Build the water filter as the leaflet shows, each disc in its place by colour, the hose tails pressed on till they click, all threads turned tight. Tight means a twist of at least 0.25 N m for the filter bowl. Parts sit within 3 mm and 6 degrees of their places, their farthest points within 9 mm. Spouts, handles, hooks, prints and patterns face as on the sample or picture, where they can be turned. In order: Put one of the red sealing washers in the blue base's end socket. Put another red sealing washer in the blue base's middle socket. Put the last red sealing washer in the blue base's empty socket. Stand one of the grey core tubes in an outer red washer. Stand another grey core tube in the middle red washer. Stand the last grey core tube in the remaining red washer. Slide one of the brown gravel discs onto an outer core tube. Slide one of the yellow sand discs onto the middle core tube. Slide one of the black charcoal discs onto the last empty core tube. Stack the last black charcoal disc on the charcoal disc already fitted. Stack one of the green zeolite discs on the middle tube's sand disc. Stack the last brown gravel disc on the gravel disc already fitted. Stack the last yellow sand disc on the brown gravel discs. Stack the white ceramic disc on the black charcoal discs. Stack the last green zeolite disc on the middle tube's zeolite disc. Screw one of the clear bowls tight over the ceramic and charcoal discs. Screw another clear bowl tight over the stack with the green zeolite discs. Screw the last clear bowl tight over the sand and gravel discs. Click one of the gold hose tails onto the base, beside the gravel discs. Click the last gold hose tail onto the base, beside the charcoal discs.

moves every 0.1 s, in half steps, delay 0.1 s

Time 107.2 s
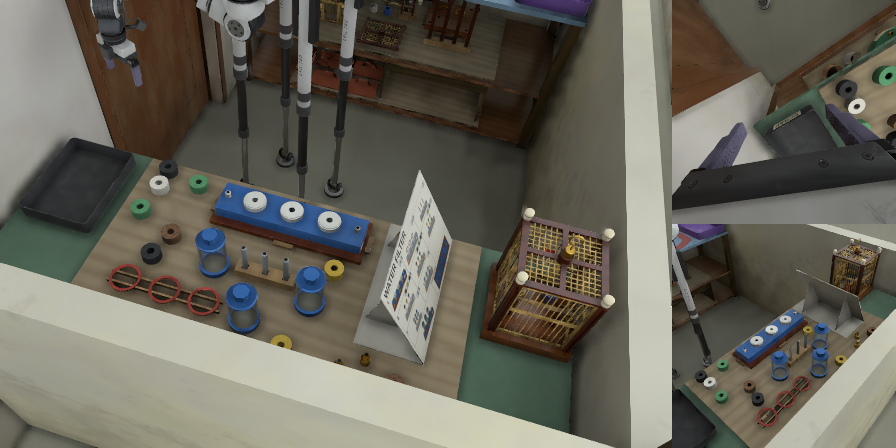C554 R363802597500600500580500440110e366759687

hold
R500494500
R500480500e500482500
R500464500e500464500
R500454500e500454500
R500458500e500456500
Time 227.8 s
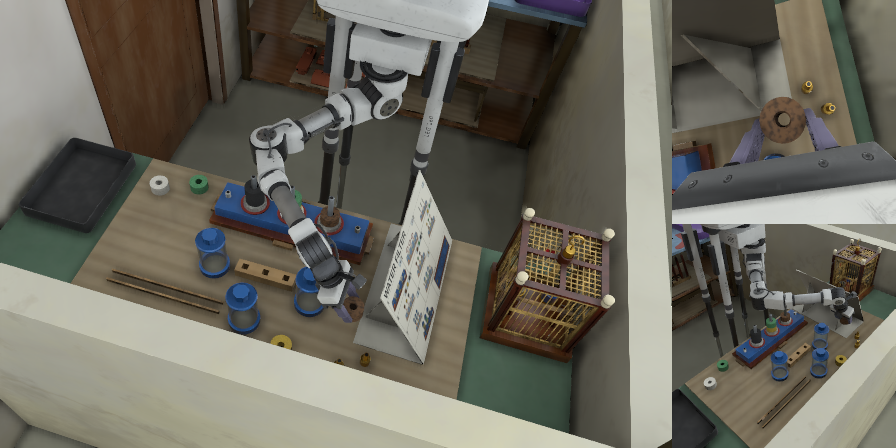C554 R533827426544589487472500404055e472783520

R467466606
R468468608
R471468608
R471470608
R472472610
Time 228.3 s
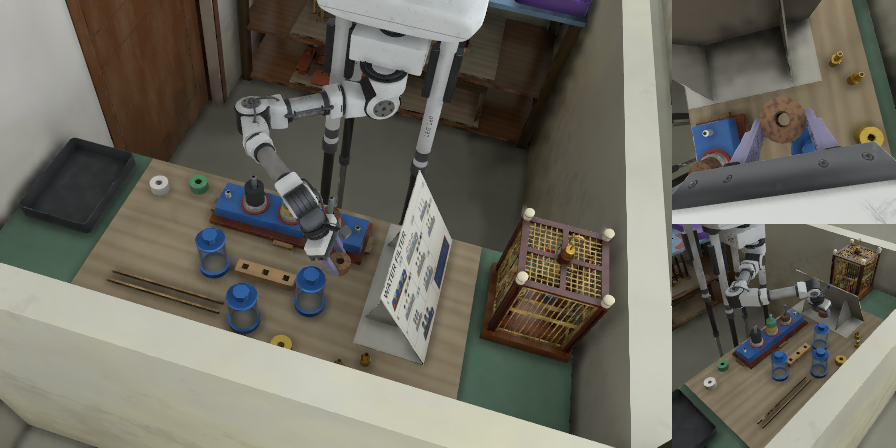C554 R525818453544589487472500404055e462781547

R472474610501500502500
R474476610
R474476610
R476478612
R476480609e516508613
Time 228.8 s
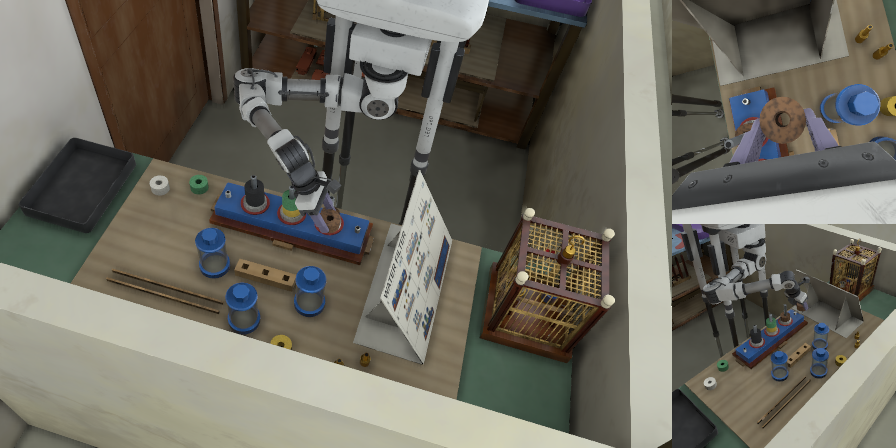C554 R517812482543589487471500404055e461781576

R479488603e523508610
R481496589
R486510561
R493522532
R497516509
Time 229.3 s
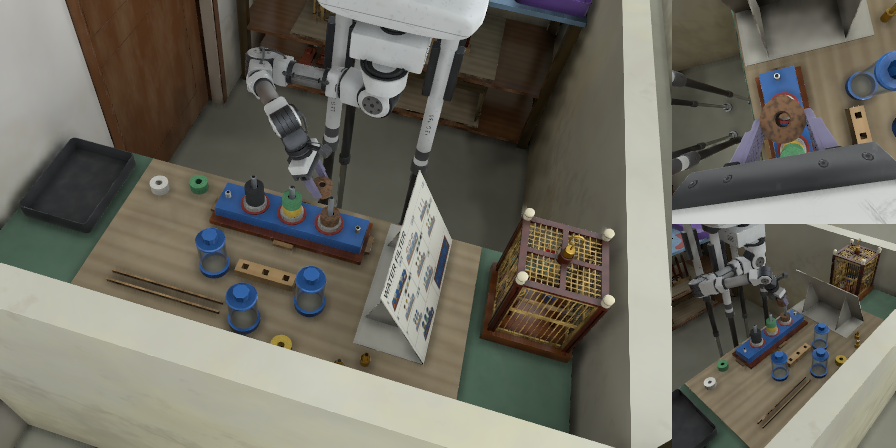C554 R513811503543589487471500404055e466784596

hold
hold
hold
R508500497
R517500496
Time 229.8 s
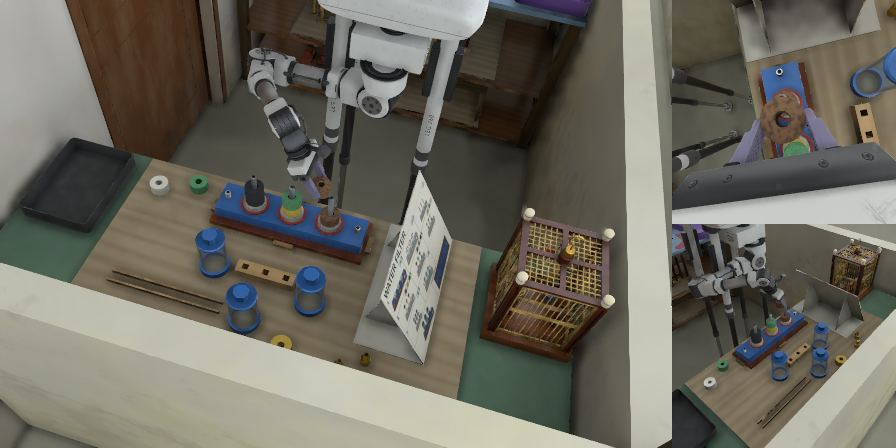C554 R513813504543589487472500404055e467785597

R523500494
R523498494
R523500494
R521500495
R515506497
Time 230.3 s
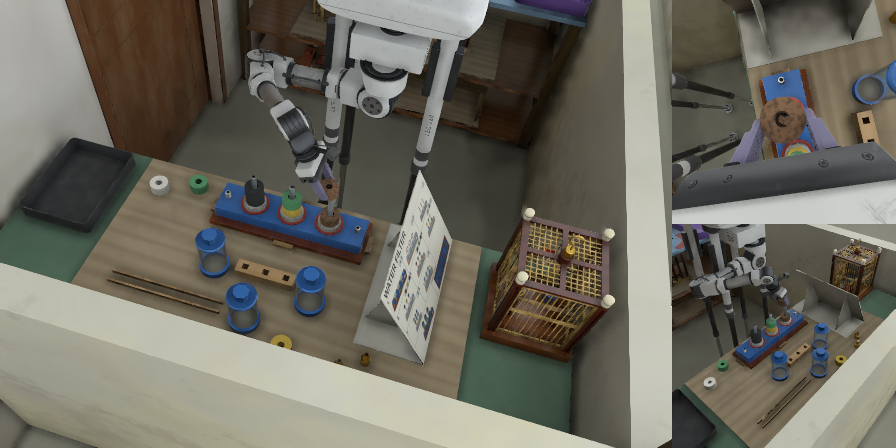C554 R518813503543589487472500404055e466784594

R510512498
R504520499
R502528499
R500546500
R500560500
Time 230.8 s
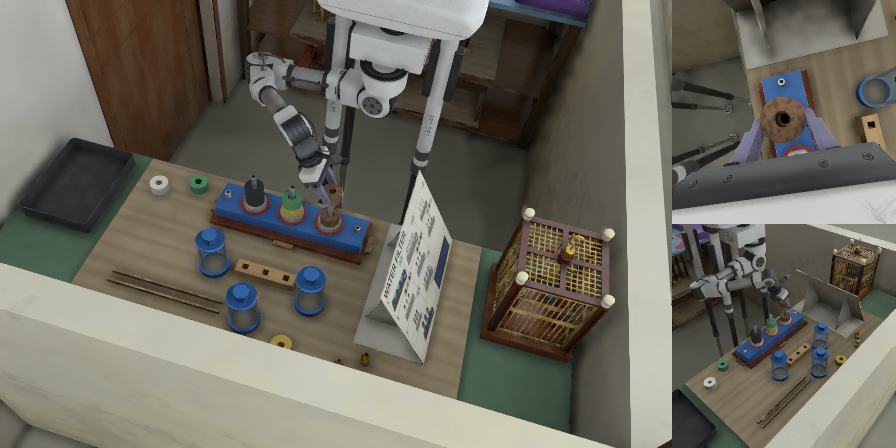C554 R520820502543589487472500404055e466788594

R500568500
R500566500
R500546500
R498524501500500500517
R498510501
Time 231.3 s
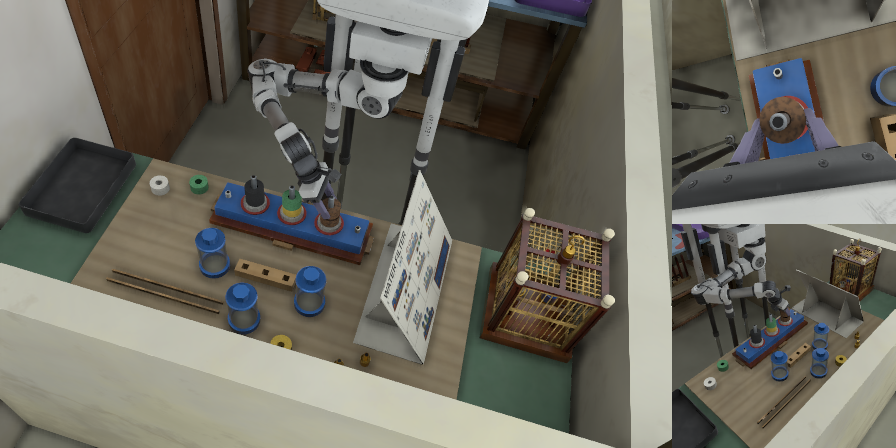C554 R520834502544589487472500404055e468795596

hold
hold
hold
hold
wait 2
R500478500
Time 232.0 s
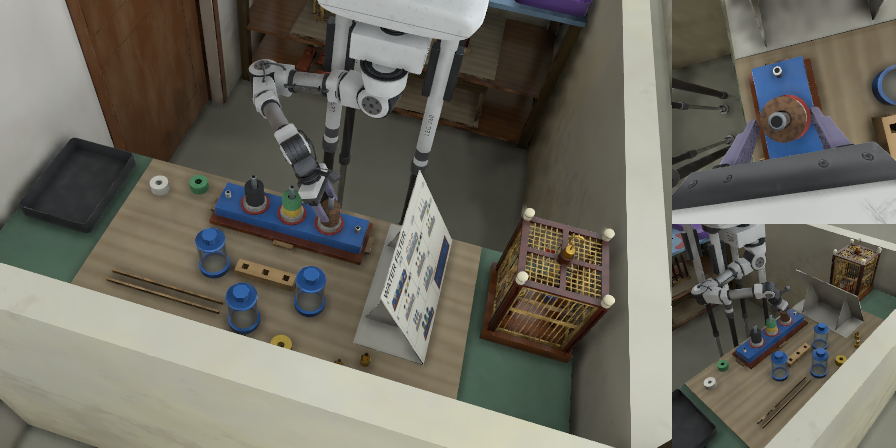C554 R520834503544589487472500404072e468795596

R499452498500500503506
R494424492501500504500
R489410481502500506500
R476412456503500508500
R463428433504498509500
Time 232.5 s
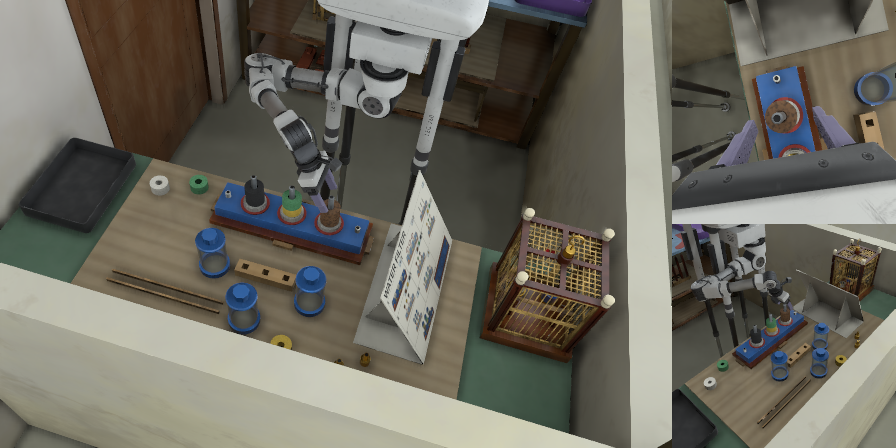C554 R517815498539591488471500404078e464783589

R453458411504498512500
R447486403504500512500
R446506398504500512500
R447514396502500513500
R452518392503500515500
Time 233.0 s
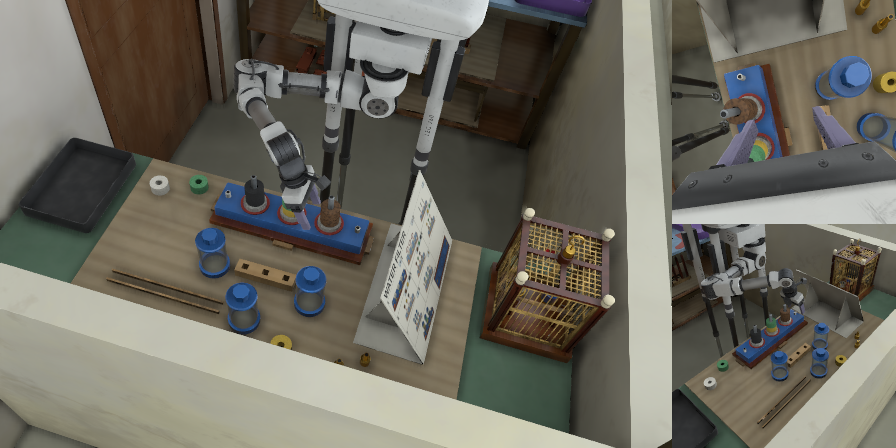C554 R506811476531595492473501404078e461774569

R456520392503502515500
R461522391502502513500
R465522390502500513500
R473520387502500513500
R479520386503500515500
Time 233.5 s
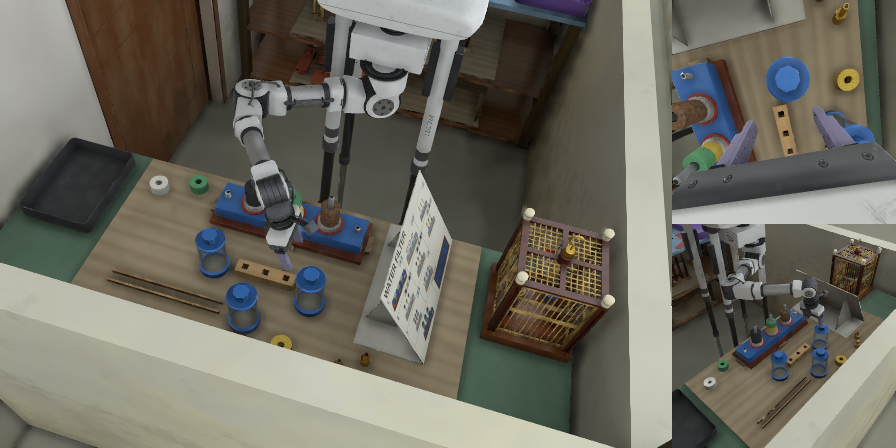C554 R496816445519598495472501404078e465769537

R482524386503500515500
R484532387503500515500
R486546393502500513500
R489562403502500513500
R491584424502500513500
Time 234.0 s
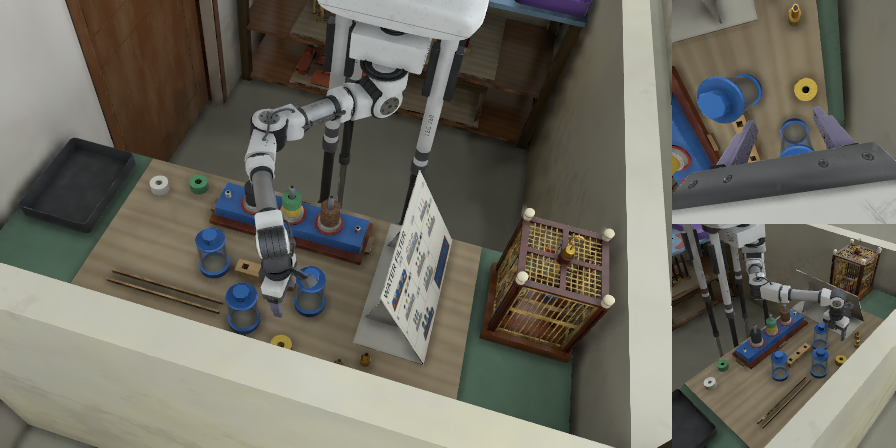C554 R493825417508600499472501404078e480770509

R493600444501500512500
R493604469501502509500
R493598486500502507500
R495576496
R498552501500500503500
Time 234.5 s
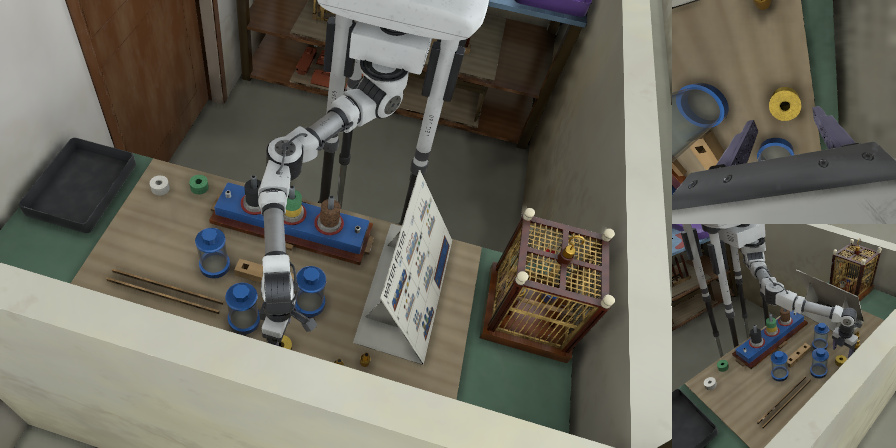C554 R491847409501600500472500404078e488779500

R500524500
R500510500
hold
hold
R500510500
R499520498
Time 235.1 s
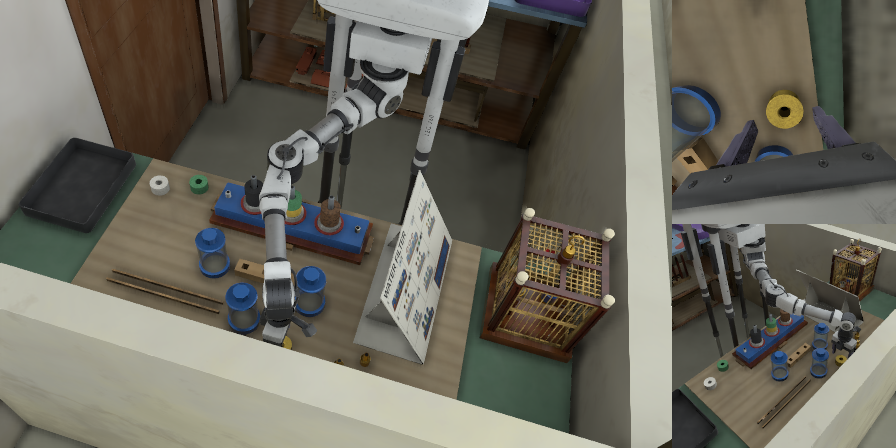C554 R491852409500600500472500404078e488783500

R499532498
R500536500
R500534500
R500526500
hold
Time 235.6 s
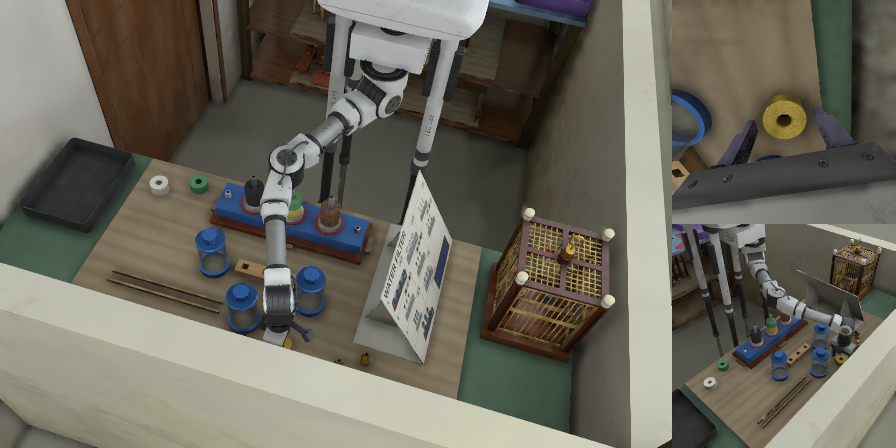C554 R491859409500600500472500404078e489786499

R500504500
R500500500
R500500500500500500473
hold
hold
hold
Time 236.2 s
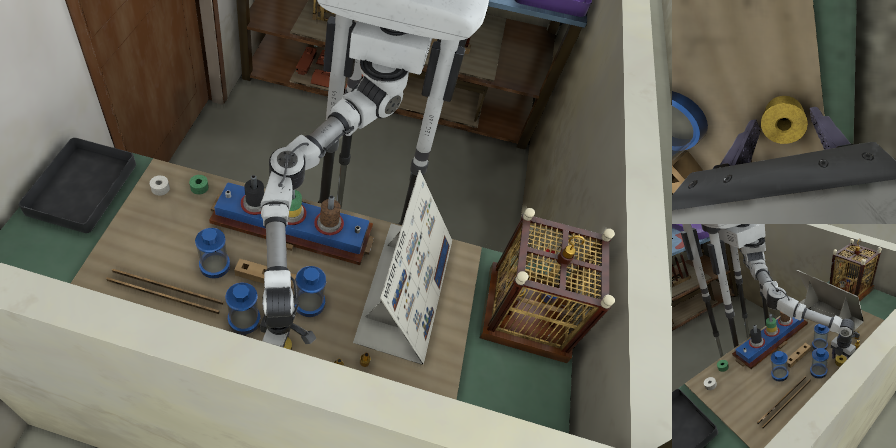C554 R491861409500600500472500404057e490787499

hold
hold
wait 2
R500480500
R500454500
R500422500500502500500
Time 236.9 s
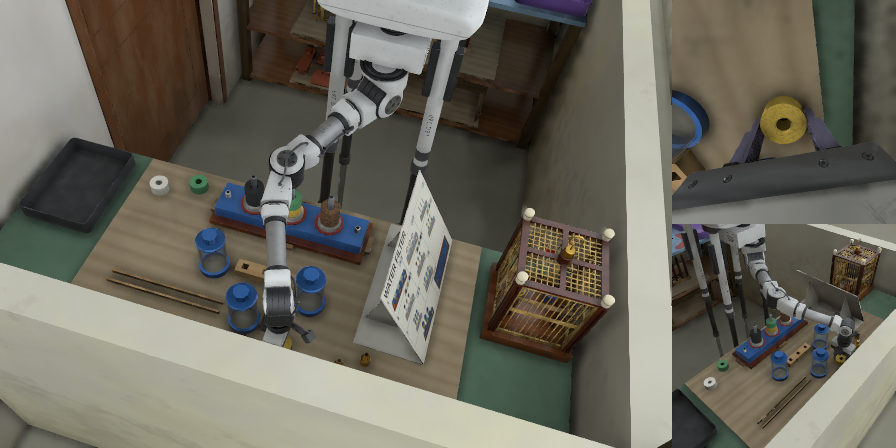C554 R491857409500600500472500404055e489785499

R501402502
R501390504500504500500
R502390510
R509394528502504499500
R517404549502506499500
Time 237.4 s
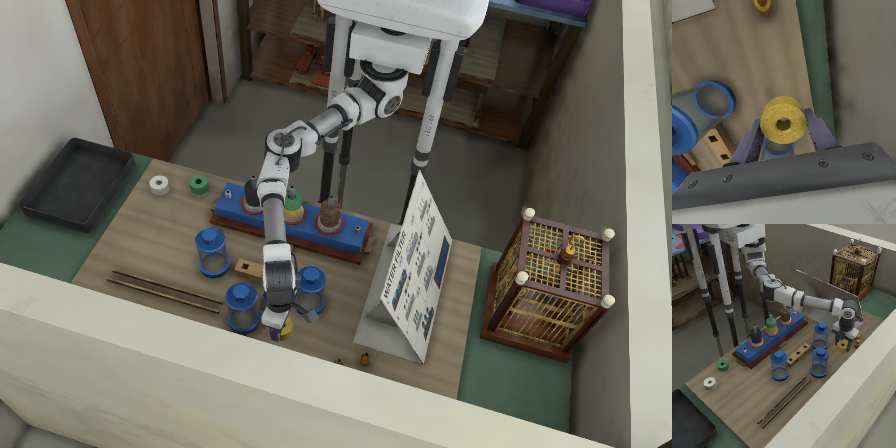C554 R492832410500600499469499405055e487774501

R523422572500510500500
R527440588500510500500
R531456598502510499500
R533468604502510499500
R534480608502510499500
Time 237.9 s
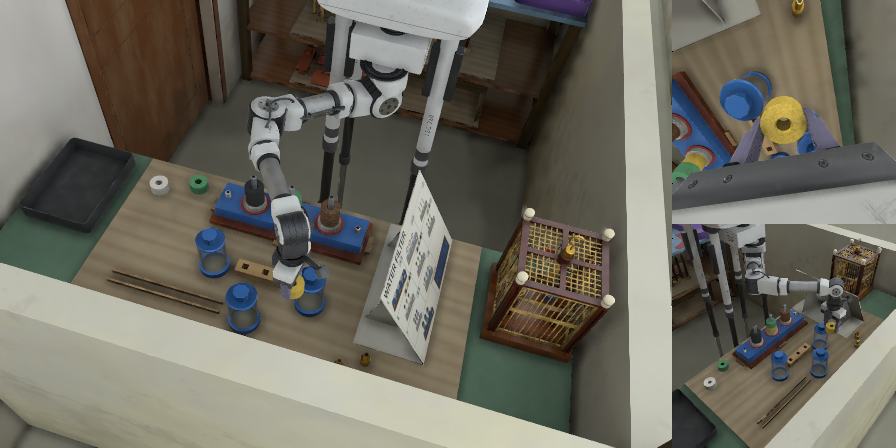C554 R499815433500600499461499408055e473761522

R535486610502510499500
R535490610502510499500
R537492609502510499500e474492579
R537492609502510499500e479496575
R535492607502510499500
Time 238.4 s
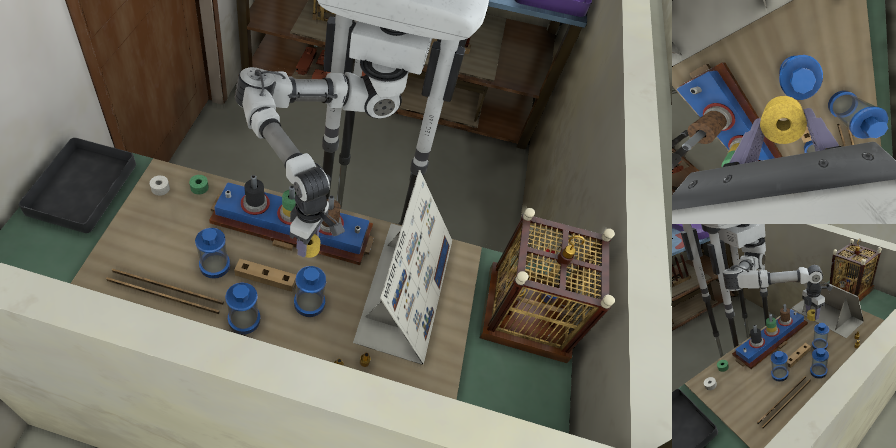C554 R508811462499600499453499412055e465758543

R534492608502510499500
R535490610502510499500
R535490610502512499500
R535492607502510499500
R534500598502510499500
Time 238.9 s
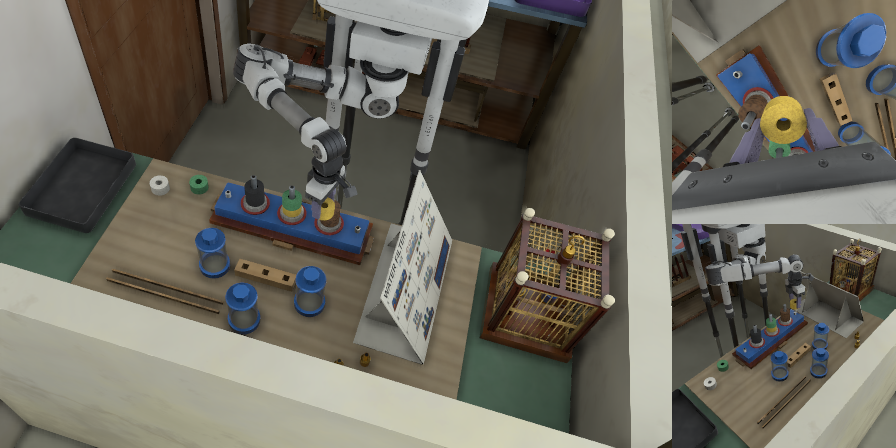C554 R515809487499600499445499416055e463755560

R529508584502508499500
R519518555502506499500
R511522529500504497500
R505516511
R501506502
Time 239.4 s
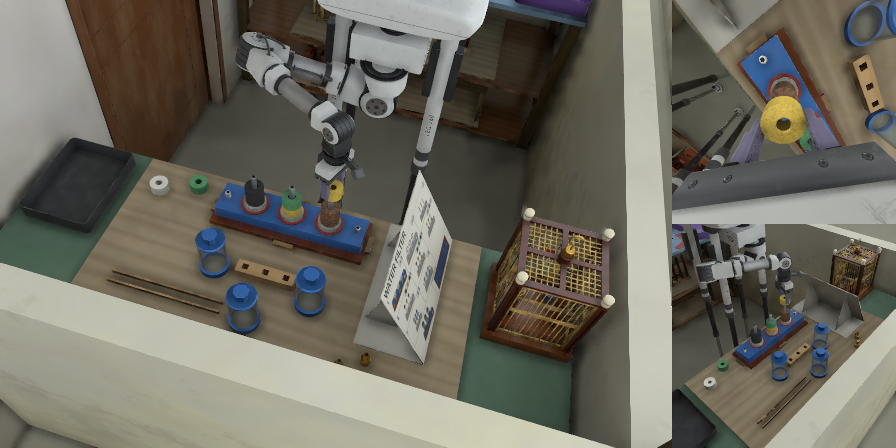C554 R520813503500600500441500419055e464756574

hold
hold
R499506498
R498514497
R498522497
R499530498
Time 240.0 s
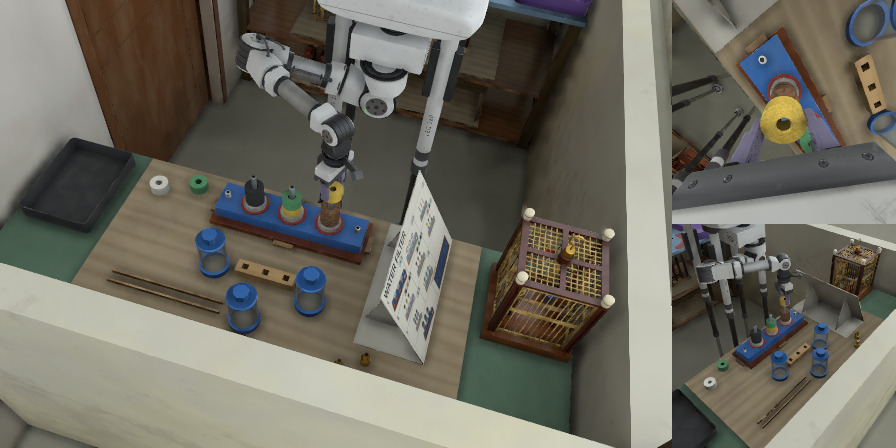C554 R520815502500600500441500419055e463758574

R500544500
R500556500
R500546500
R500526500500500500517
hold
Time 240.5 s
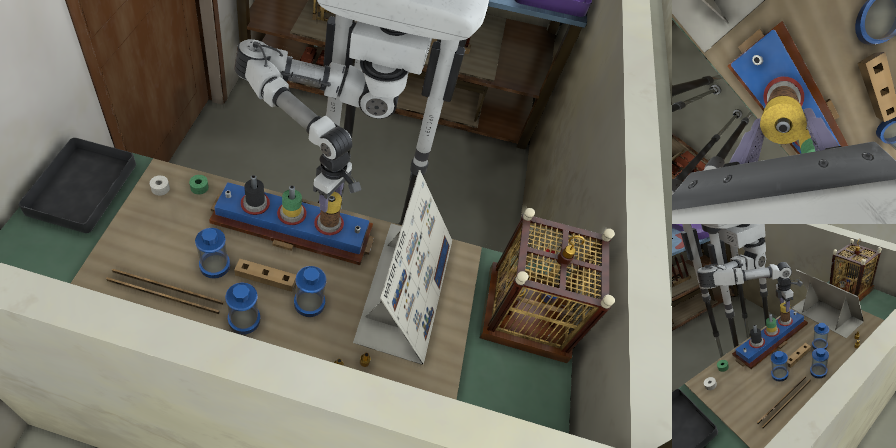C554 R520826502500600500441500419055e462762573

R500502500
hold
hold
hold
hold
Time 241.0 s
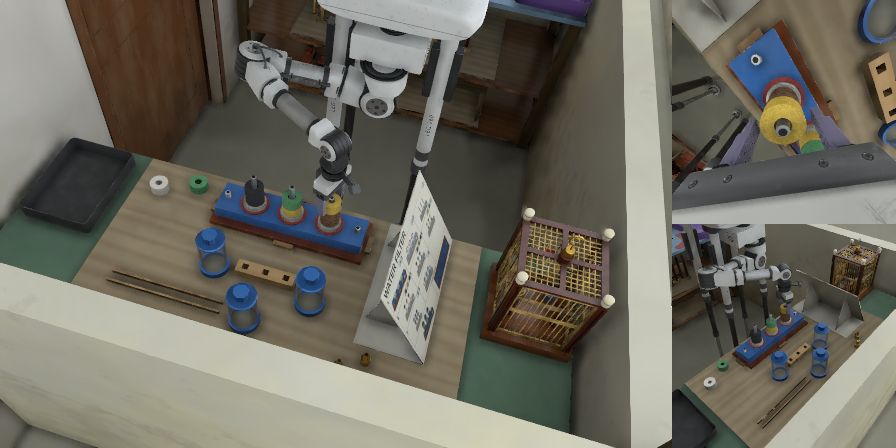C554 R520827502500600500441500419072e462762573

hold
R498478501
R491456504500502500506
R462444512500506500500
R430446519500510500500
R406460526500512500500
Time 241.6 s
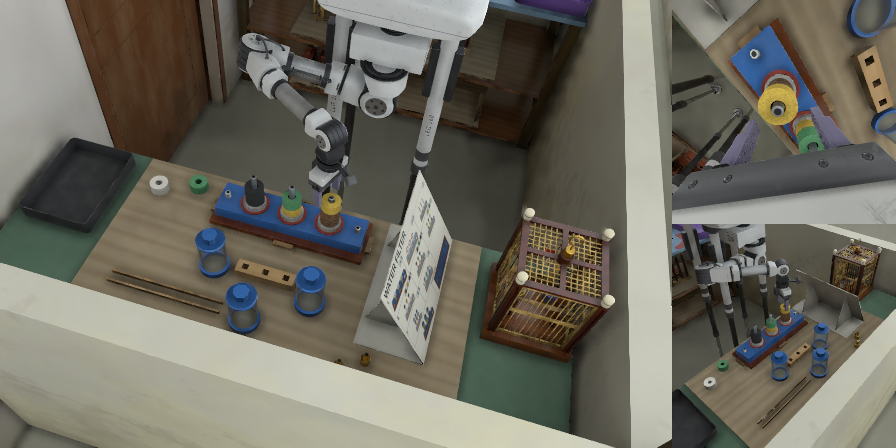C554 R512816504500600500438500422078e464759582

R394478530500512500500
R389492533501512502500
R388500532501512502500
R388506532500512500500
R388508532500512500500
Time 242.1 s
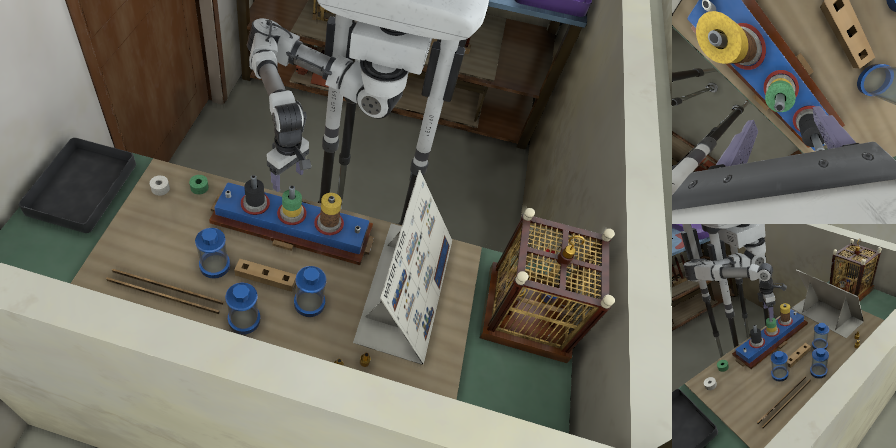C554 R484814512501600500430501429078e470764602

R388508532500510503500
R390508530500510503500
R388510532501512502500
R388508532501512502500
R388508532501512502500
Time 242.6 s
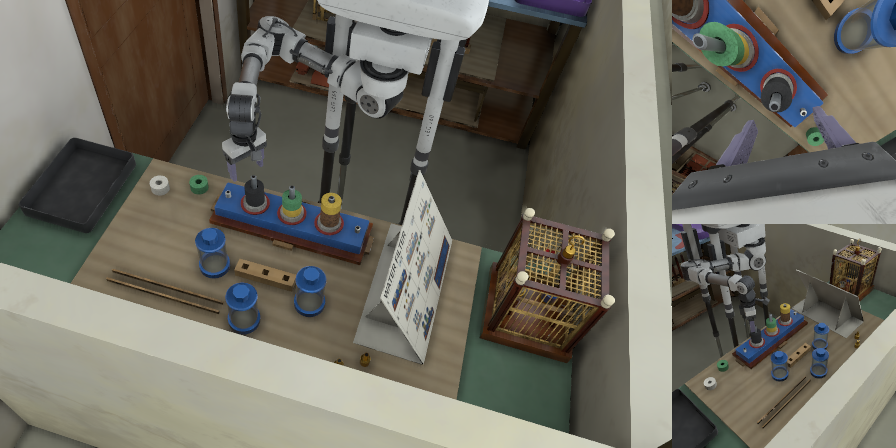C554 R455816520501600500423501436078e473768609

R388508532500512503500
R388510532498510501500
R390510530498510501500
R390508530501512502500
R389510529501512502500
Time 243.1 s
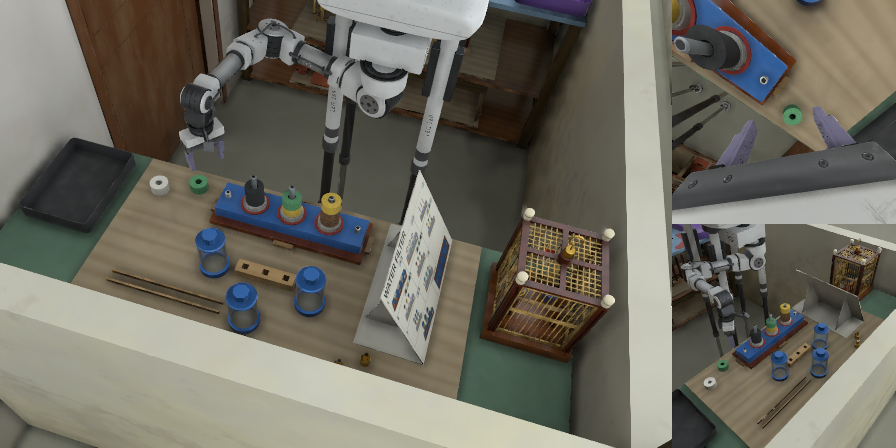C554 R426819529501600500417501445078e472769608

R389516529500512503500
R390524530500512503500
R395536527501512502500
R399550524501512502500
R416572519498510501500
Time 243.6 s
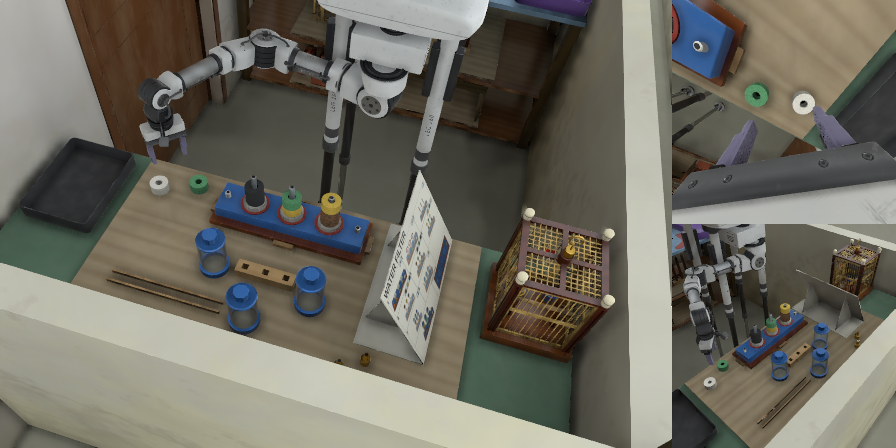C554 R400825536501600500412501453078e468771600

R435588516500510503500
R460594506500508503500
R480590499
R495572496501502502500
R498548497501502502500
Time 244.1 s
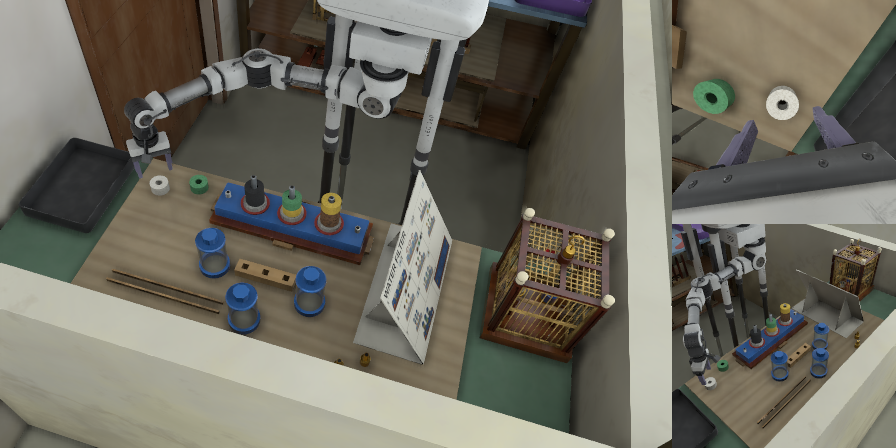C554 R388849539500600500409500459078e464784590

R500524497
hold
hold
hold
R502508499
R504520499
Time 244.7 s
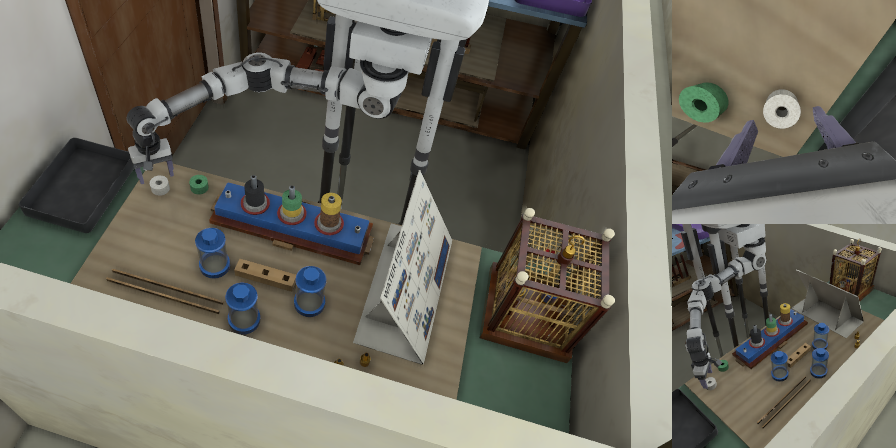C554 R388852539500600500408500460078e464785590

R504532499
R503536500
R500532500
R500524500
R500512500
